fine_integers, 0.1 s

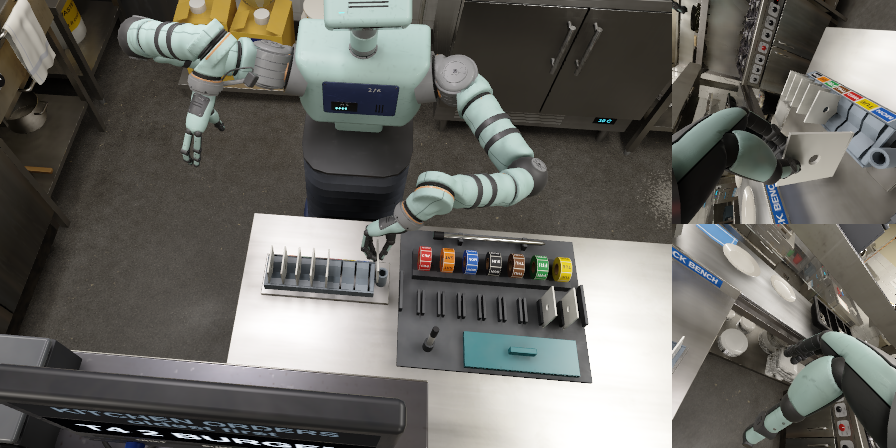R 397 -300 363, 0 0 -100, 92 -39 0, 81, tips 13 -10 103, 18 89 104, 3 90 105. L 535 62 192, 40 0 -92, 1 100 0, 0, tips 12 -33 104, 19 -46 105, 5 -45 105. Base. Camera 1071 10 1249, -50 -4 -87, -8 100 0
39662,-30035,36262,-26144,-17412,42,8060,1261,-1035,10330,1783,8899,10428,339,8963,10528,53516,6222,19207,120,27297,41,0,1244,-3329,10410,1944,-4576,10543,514,-4518,10451,0,0,0

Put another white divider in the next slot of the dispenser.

39650,-30041,36265,-26138,-17412,34,8060,1258,-1031,10331,1785,8896,10429,337,8960,10529,52977,1287,19142,118,27502,26,0,1286,-4335,10067,1885,-4083,10374,476,-4025,10191,-3,8,0
